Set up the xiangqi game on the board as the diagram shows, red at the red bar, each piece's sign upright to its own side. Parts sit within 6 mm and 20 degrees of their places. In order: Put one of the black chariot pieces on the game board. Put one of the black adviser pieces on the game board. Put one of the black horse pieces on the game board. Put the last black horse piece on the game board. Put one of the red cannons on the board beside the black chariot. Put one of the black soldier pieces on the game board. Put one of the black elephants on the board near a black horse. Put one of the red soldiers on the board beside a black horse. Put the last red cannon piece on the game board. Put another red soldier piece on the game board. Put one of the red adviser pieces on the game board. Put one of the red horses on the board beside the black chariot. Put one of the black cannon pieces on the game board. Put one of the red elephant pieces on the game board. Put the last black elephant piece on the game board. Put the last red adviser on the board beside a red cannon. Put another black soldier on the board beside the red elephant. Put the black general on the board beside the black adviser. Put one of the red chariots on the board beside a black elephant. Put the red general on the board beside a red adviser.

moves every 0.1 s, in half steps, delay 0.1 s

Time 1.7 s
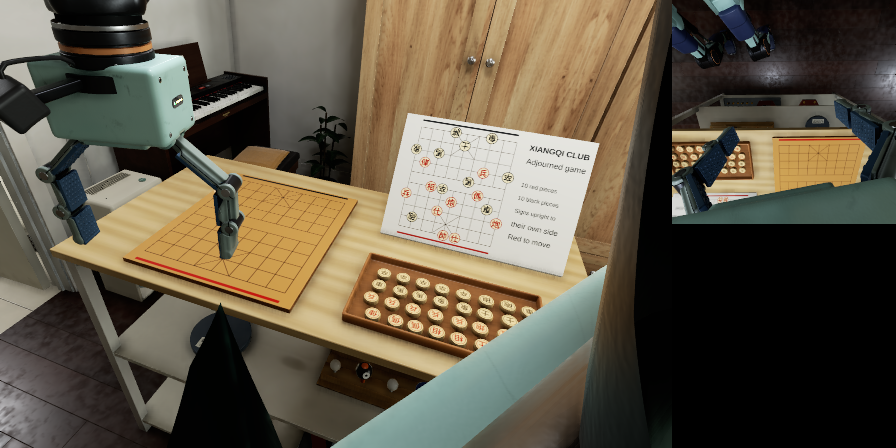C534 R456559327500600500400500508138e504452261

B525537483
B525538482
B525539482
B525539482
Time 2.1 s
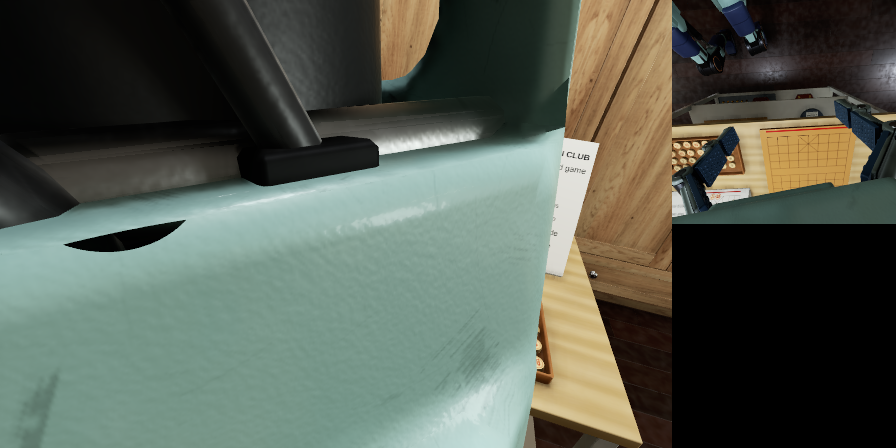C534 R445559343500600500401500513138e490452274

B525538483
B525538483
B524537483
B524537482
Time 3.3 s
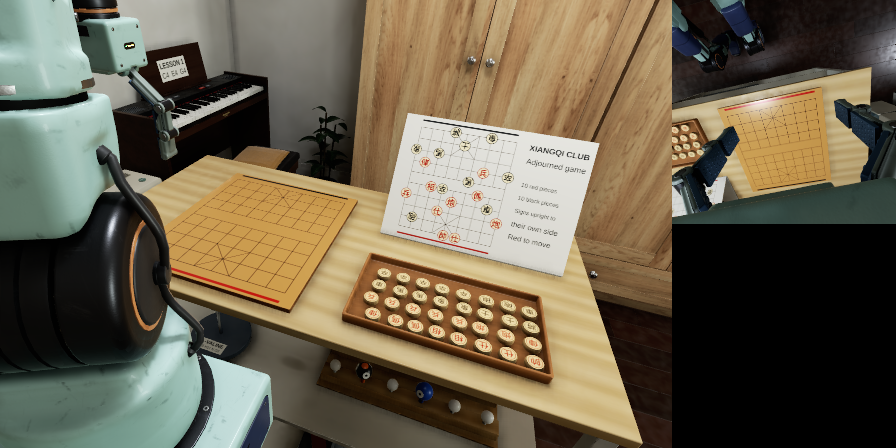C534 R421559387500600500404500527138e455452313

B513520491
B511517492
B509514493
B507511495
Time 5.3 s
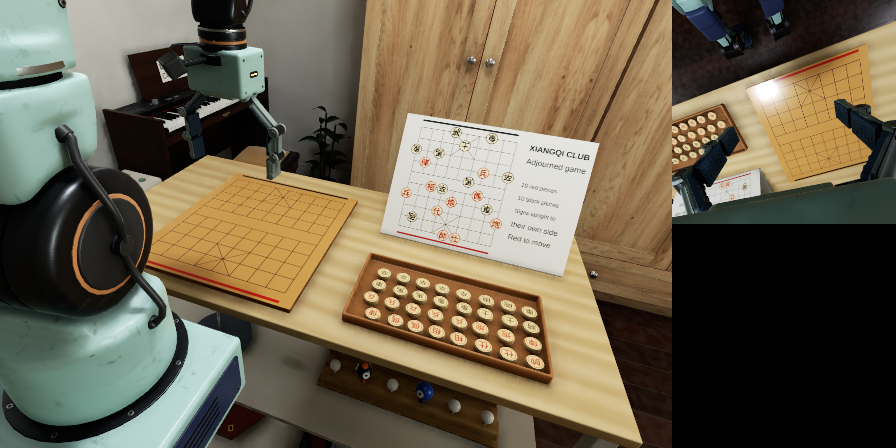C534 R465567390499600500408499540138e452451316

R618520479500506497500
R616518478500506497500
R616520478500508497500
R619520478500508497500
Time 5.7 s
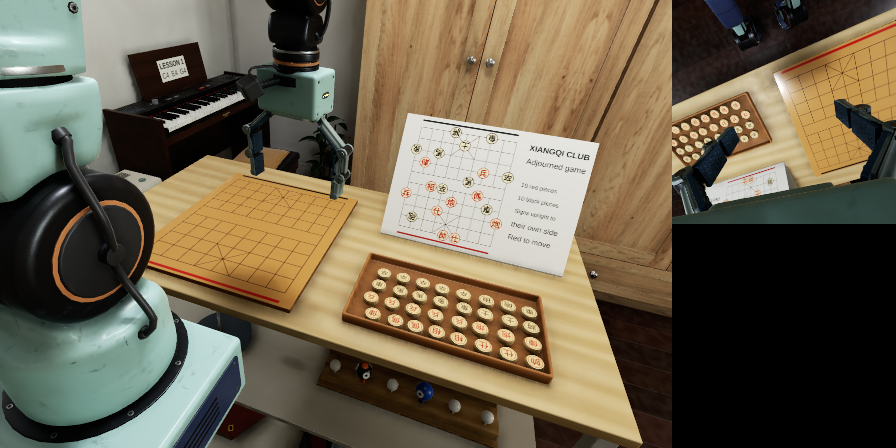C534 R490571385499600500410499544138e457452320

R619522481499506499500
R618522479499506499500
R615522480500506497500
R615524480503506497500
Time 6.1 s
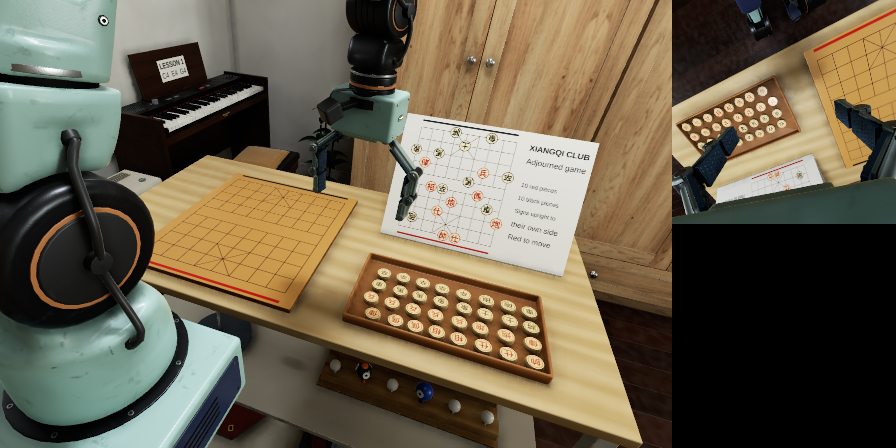C534 R513575381499600499412499548138e466455329

R618526479501508499500
R618528479500508497500
R612530480500506497500
R602534482500504497500
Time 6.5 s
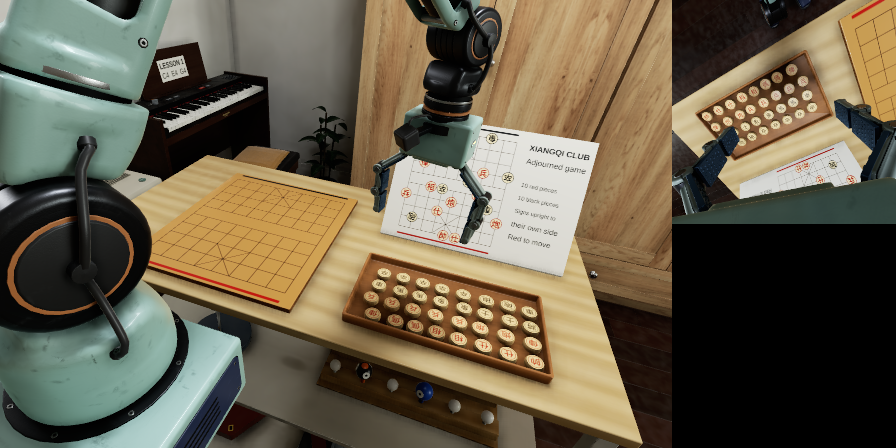C534 R542582376499600500415500553138e480461336

R590538484500504497500
R566542489501504499500
R542542492
R518526498
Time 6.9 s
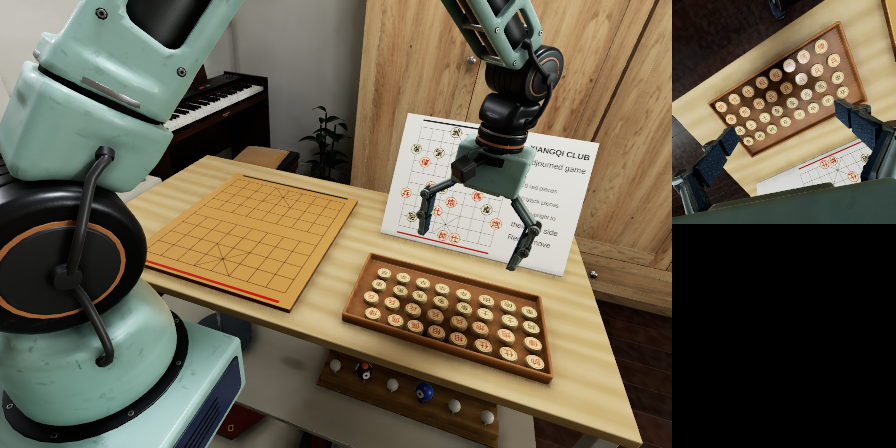C534 R560591373499600500417499555138e494471341

R504508501
R499498501500502497500
hold
hold
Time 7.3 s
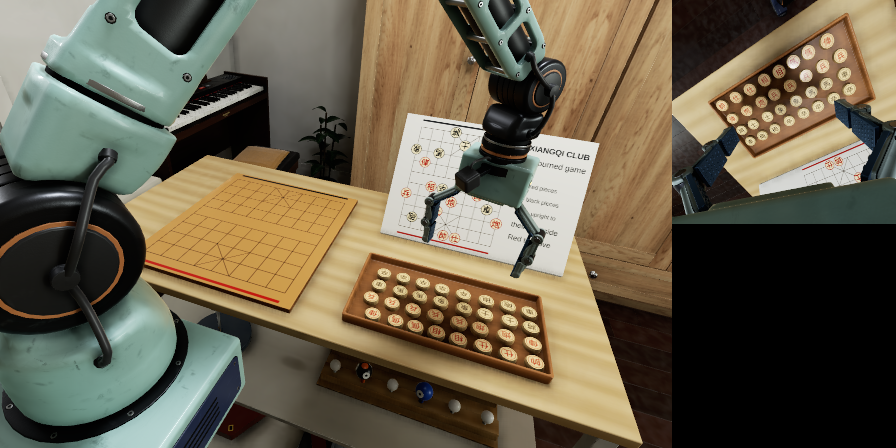C534 R561593373500600500417500556138e497473342

R485508508500506500460
R468516517500512500460
R452524527500518500460
R442528531500524500460
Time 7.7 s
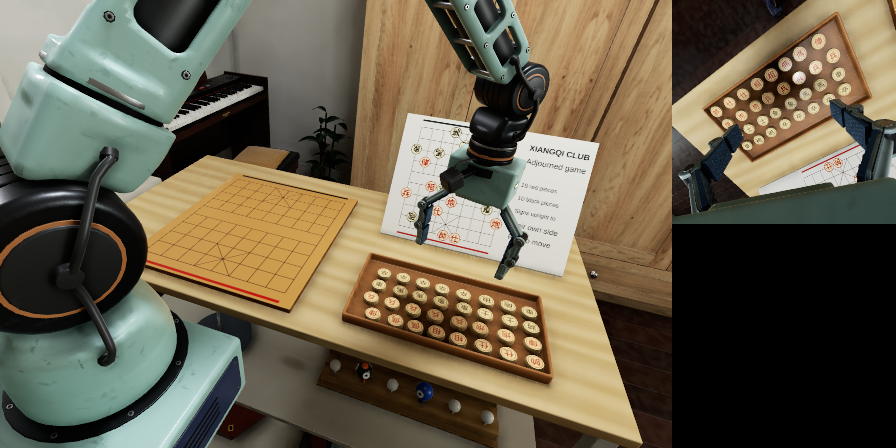C534 R557595375500600500421500561123e495472343

R433534536500530500460
R426540541500532500460
R422546543500530500460
R426552541500530500462
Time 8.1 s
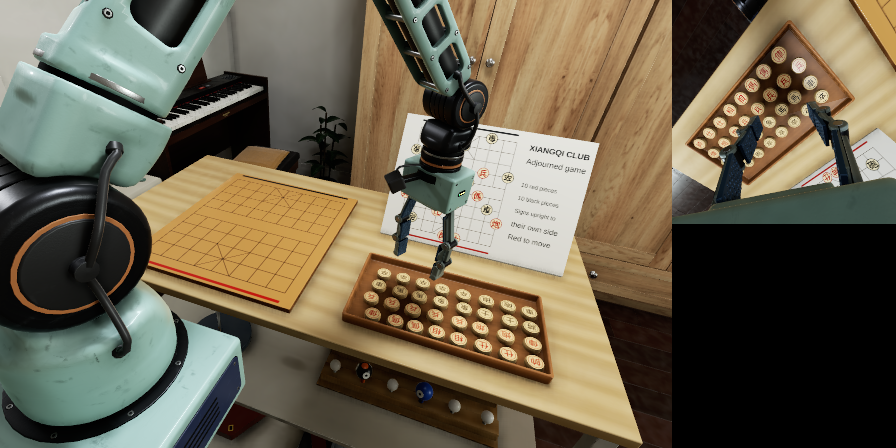C534 R541603384500600500436500577066e489472349

R441554530500528500500
R459554522500524500500
R478546513501516501500
R489536506501510501500
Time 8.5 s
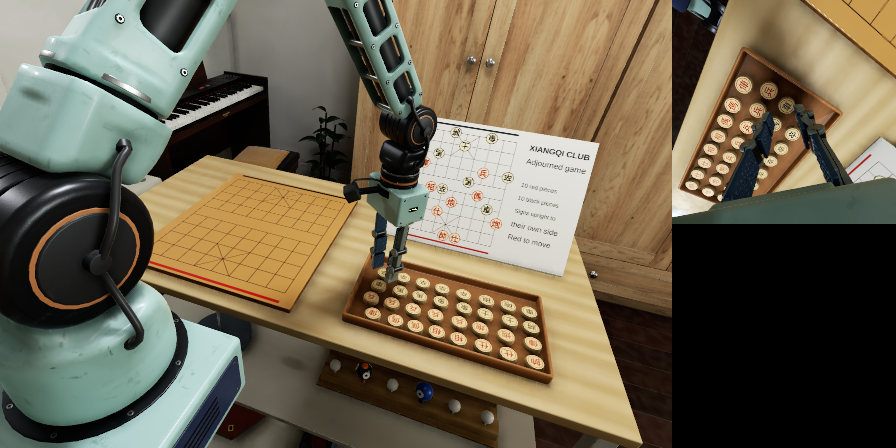C534 R530615390500600499453501588035e484477358

R497522500
hold
hold
hold
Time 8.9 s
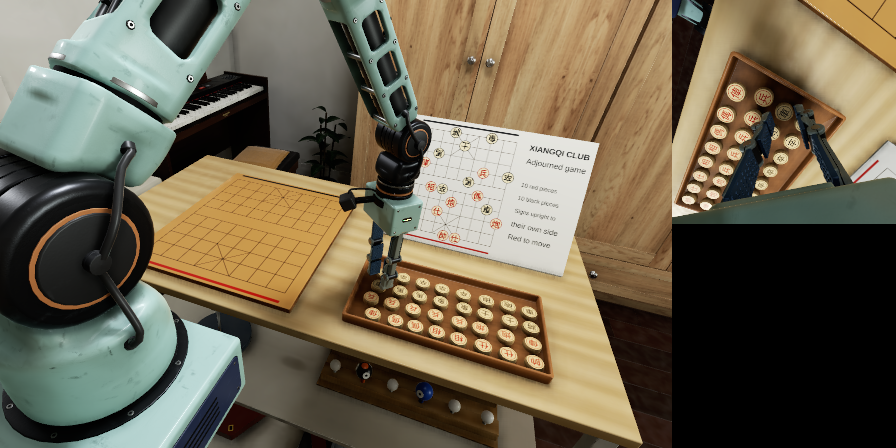C534 R529619390500600500456500590035e485479360

R497504500
R497512500
R499522499
R500526500500500500465
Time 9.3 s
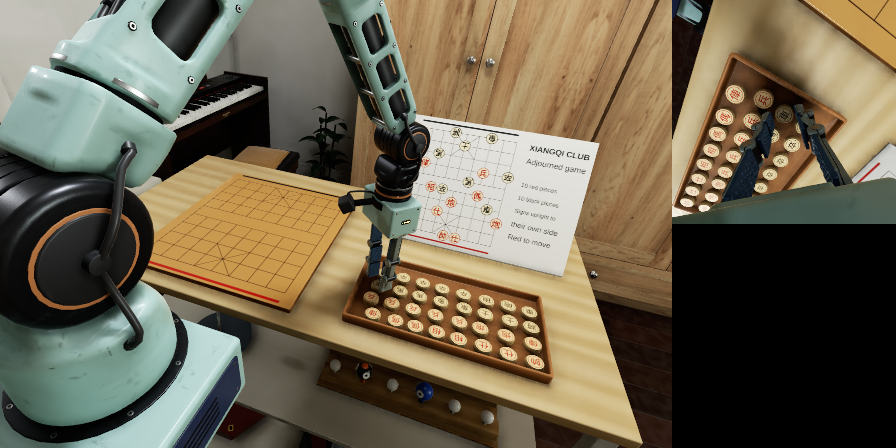C534 R528621390500600500456500590035e486480361

R500520500
R500508500
hold
hold
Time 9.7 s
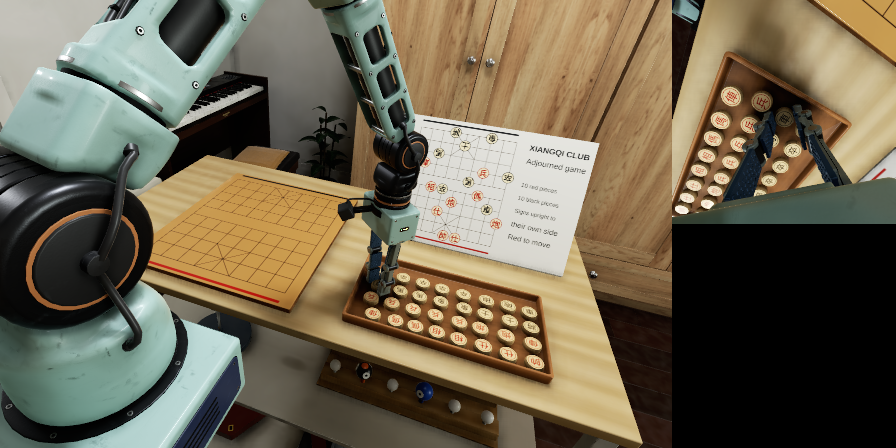C534 R528624390500600500456500590030e487482362

R500482500
R499460501
R485446508
R467448519
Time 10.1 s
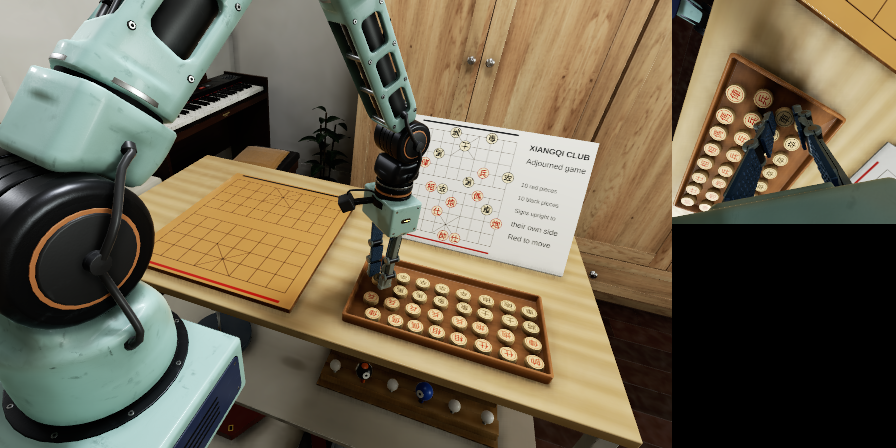C534 R528618390500600500456500590029e485479360

R440460534
R415474547
R400486555500498500500
R396494560
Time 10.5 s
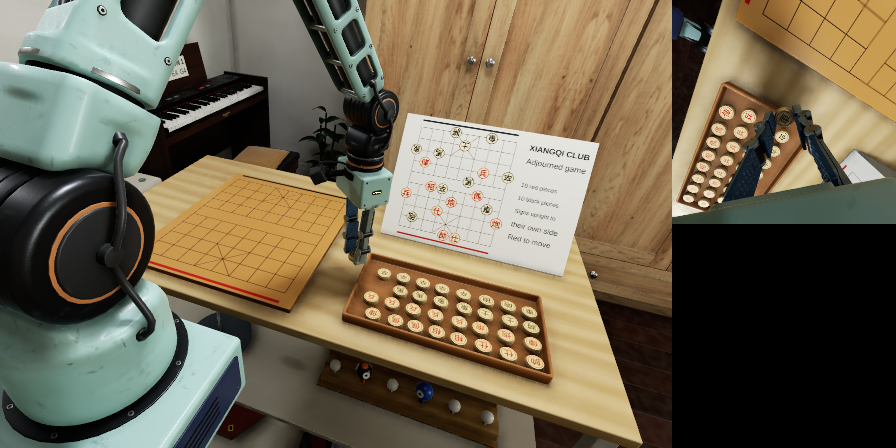C534 R513610398500600500455500590029e474473359

R397504558500498500500
R398510557e438510525
R411516549
R430522539
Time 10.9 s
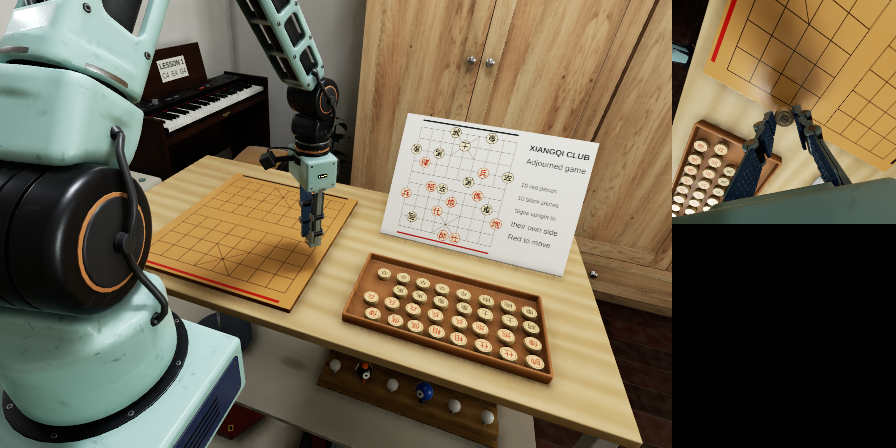C534 R490611411501600499454501589029e460474364

R453532528501498501500
R475536513
R492522503
R499506501
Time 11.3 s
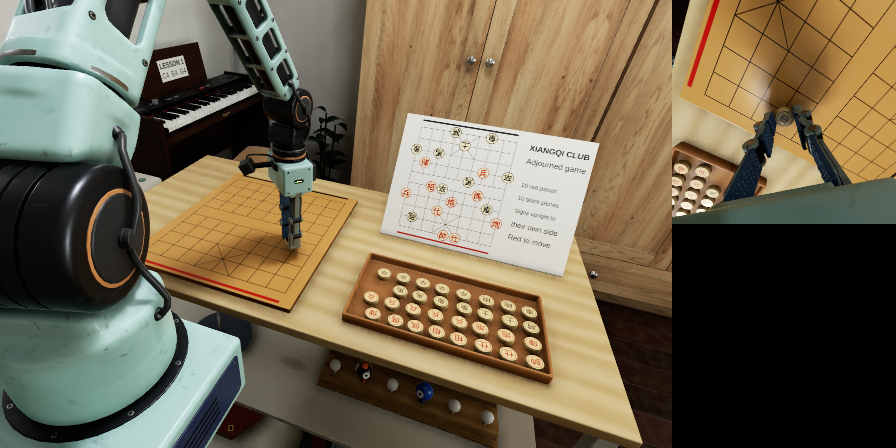C534 R481618415500600500453501589029e455478369

hold
hold
R503512497
R503522494
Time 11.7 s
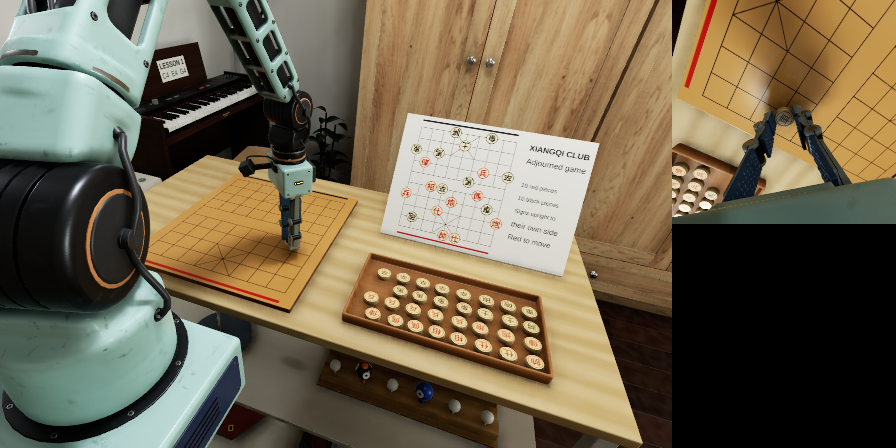C534 R481618415500600500454500589029e455479369

R503522497
R501514499500500500510
R500506500500500500506
hold
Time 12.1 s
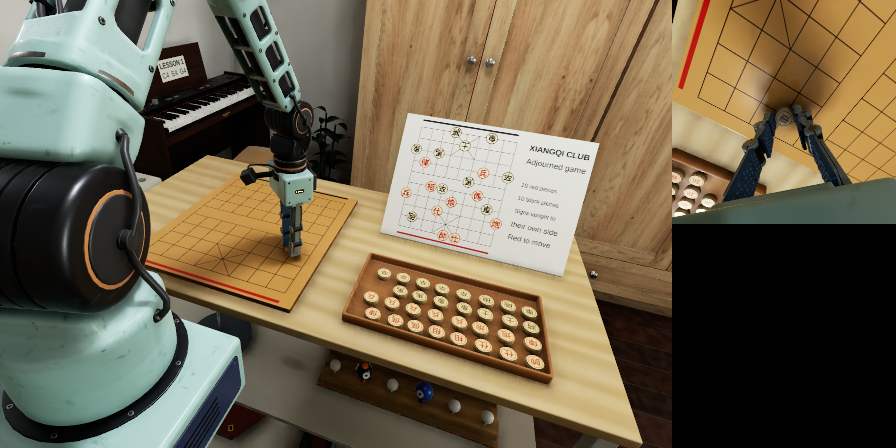C534 R482622415500600500454500589033e456481371

hold
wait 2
R500478500
R504458498
R519450490
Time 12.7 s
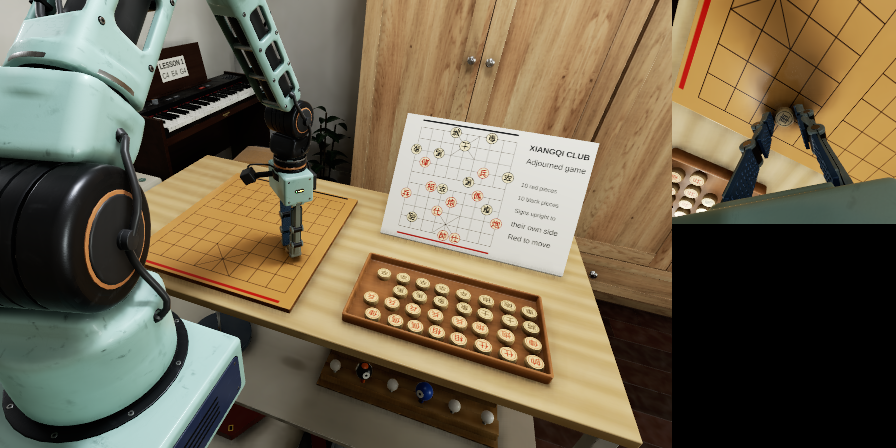C534 R482621415500600500454500589035e456480370

R540456482
R568468469
R590478460
R601488456
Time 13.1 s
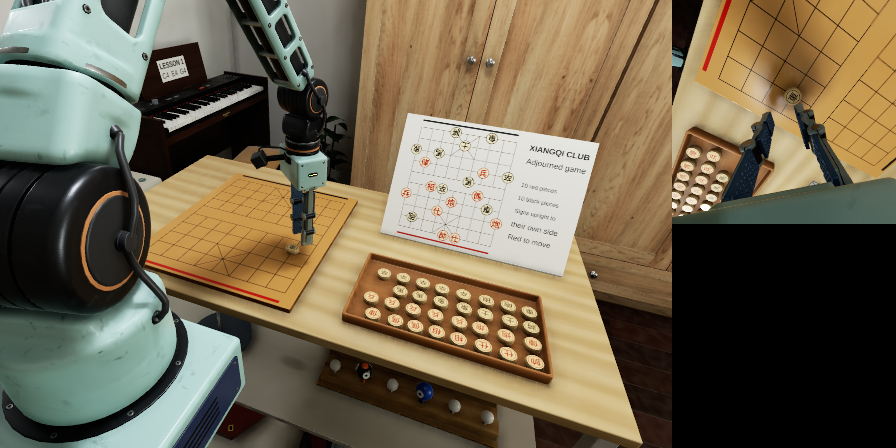C534 R488612412500600500453500588035e459474364

R605492455
R608496454
R606498453
R605498455
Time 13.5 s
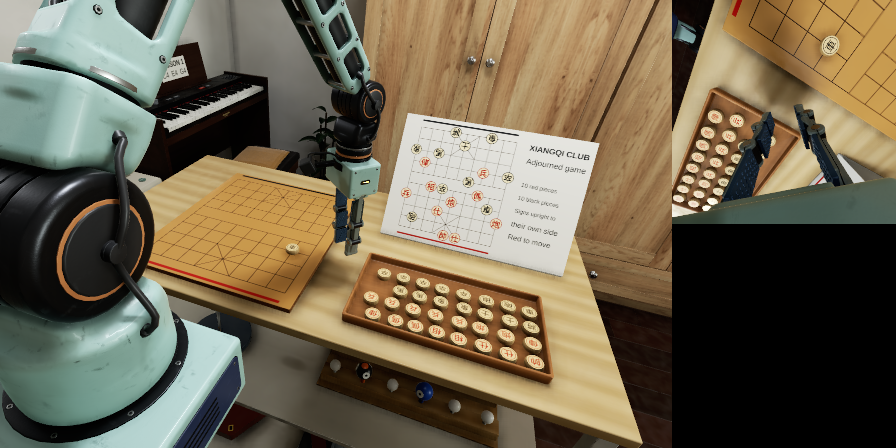C534 R514609401500600500453500589035e472474360

R606498453
R606502453
R606504453
R608504452
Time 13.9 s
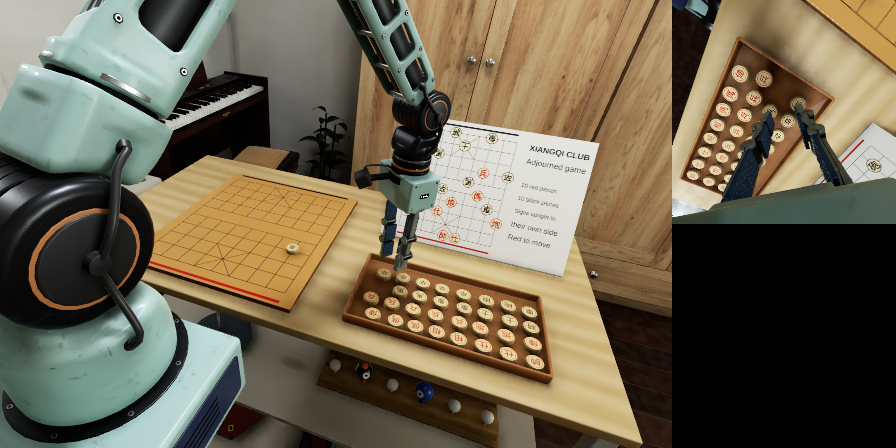C534 R534609392500600500453500588035e486477357

R606506453
R606510453
R605516455e560544490
R591522461
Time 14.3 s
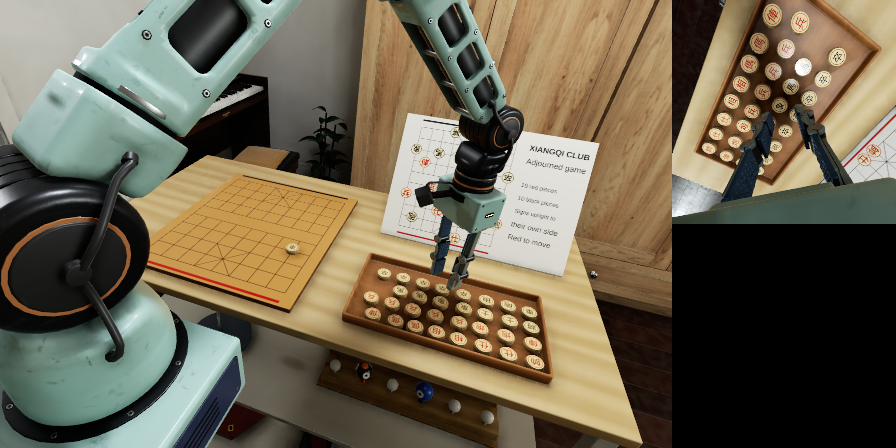C534 R561610381500600500453500589035e500484353

R571528469
R544532481
R524534492
R510522498
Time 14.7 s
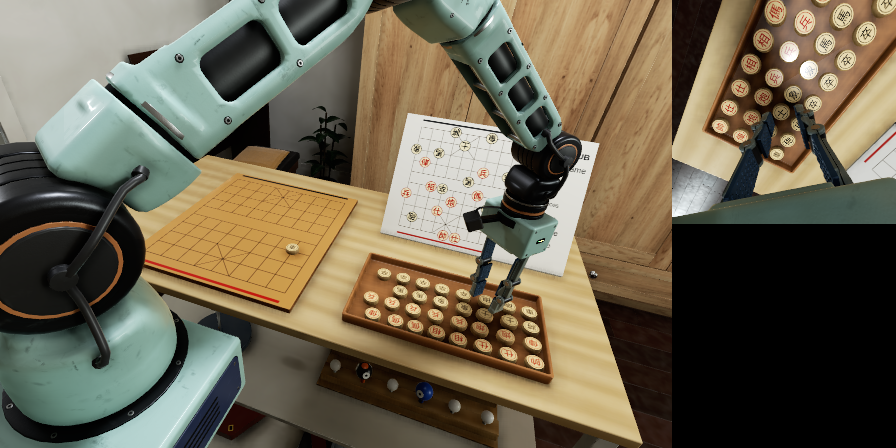C534 R577616374499600500453500589035e511494352

hold
hold
hold
R501496501496518507500
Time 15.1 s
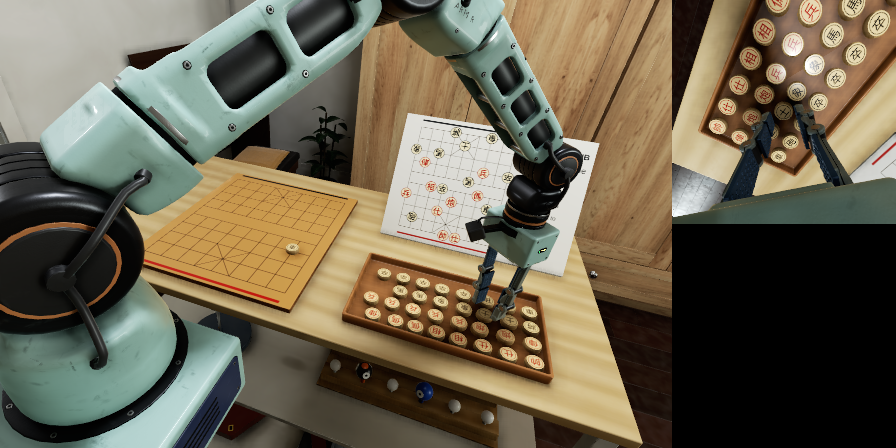C534 R579619374500600500454500589035e513496352

R503494500494538516500
R508494500493556526500
R514494496495570533500
R515498492499570534500
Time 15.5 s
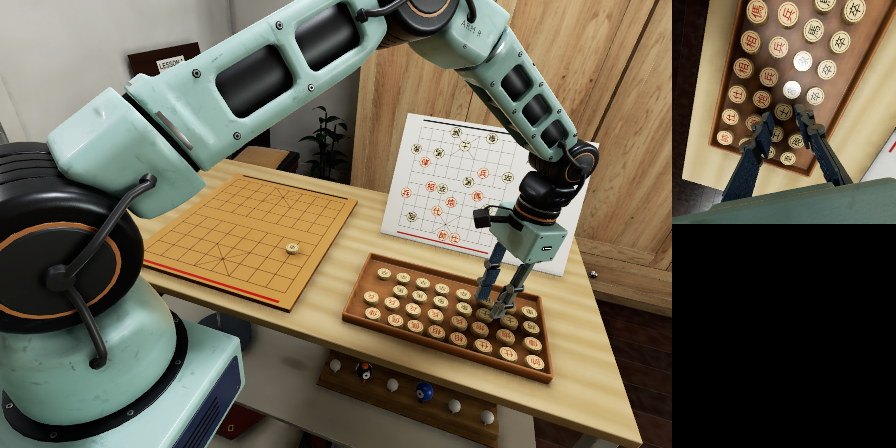C534 R579617374488599498478500598035e516503353

R514502491502564531500
R512504492504550522500
R508506497505532515500
R503502500503516508500
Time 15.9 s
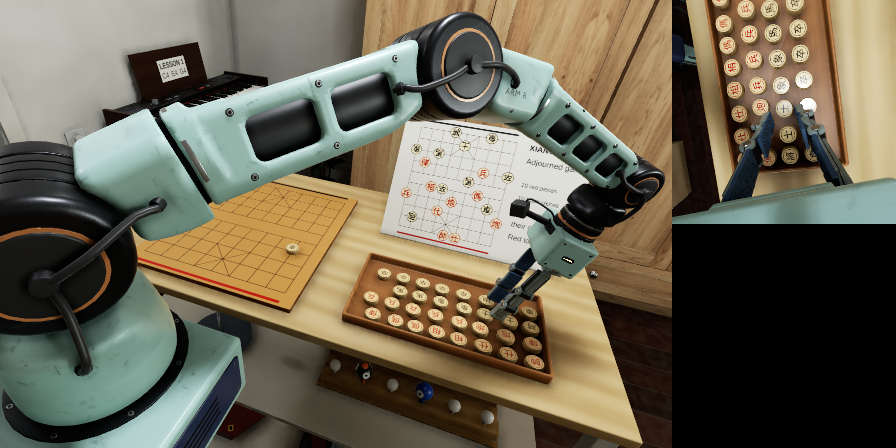C534 R583617372467594508525501597035e527518345

R500502500
hold
hold
R504494498500484492500
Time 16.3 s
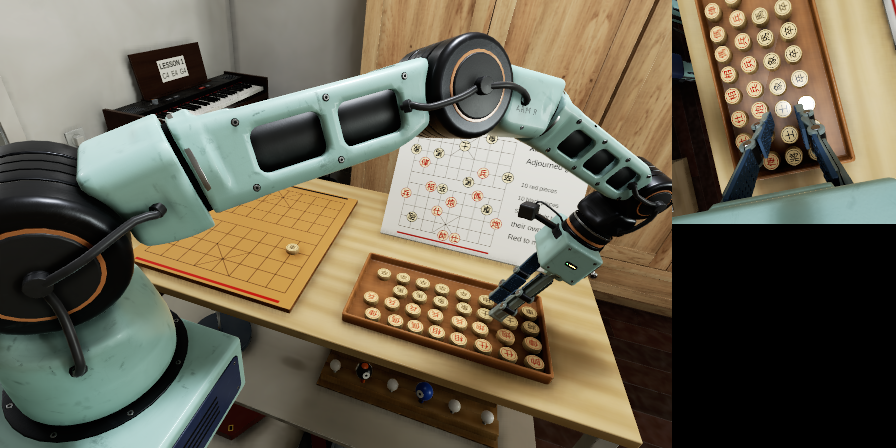C534 R583618372465593511532501595035e529521343

R507490498498466482500
R511490497496450472500
R518496492497438468500
R519500490500436467500
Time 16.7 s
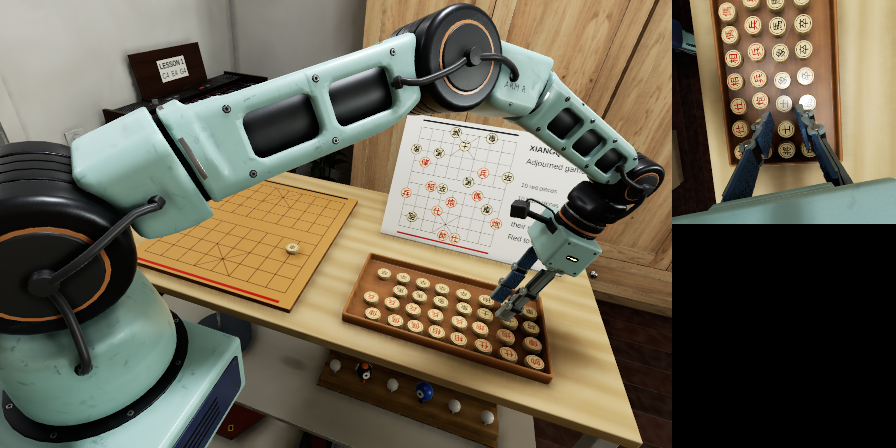C534 R585616372475597503509499600035e525514347

R518504489503442470500
R511508494503454476500
R504512496503470484500
R501508499502486491500
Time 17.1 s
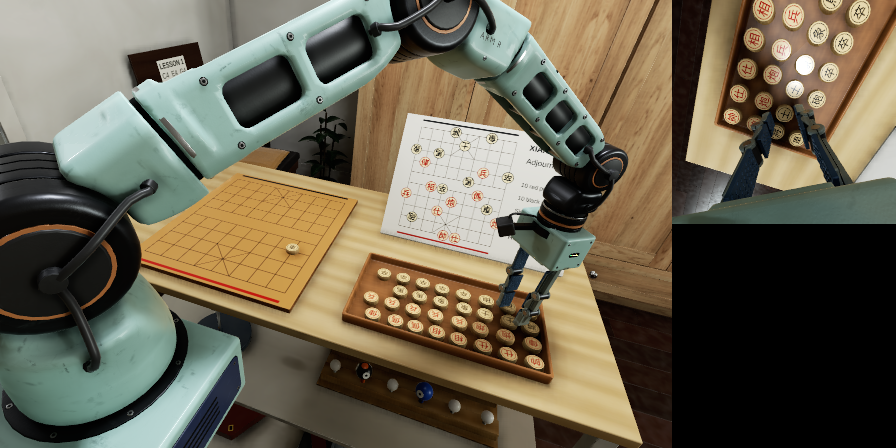C534 R588617370495600499470500595035e518503350

hold
R499498501500500500500
R500500500
R500502500
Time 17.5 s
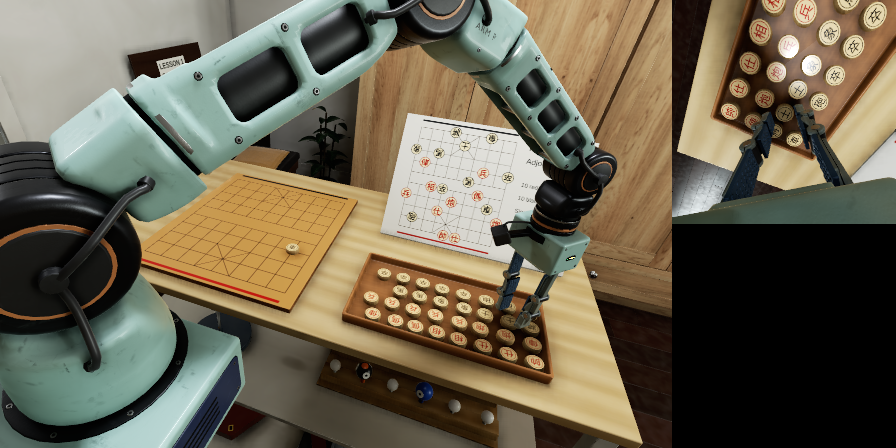C534 R588618370500600500461500592035e517501350

R500508500
R501514501
R501522501
R500528500500500500465
